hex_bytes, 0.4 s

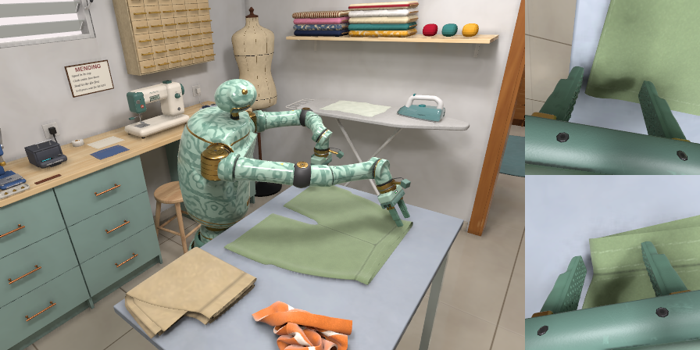R 478 750 1128, 41 85 -33, -63 1 -78, 60. L 229 747 1484, 0 100 0, -62 0 -78, 60. Base. Camera 1598, -2 43 90, 100 5 0

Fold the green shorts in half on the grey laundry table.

79D8048A28008008007458068008D5800800800745800800800
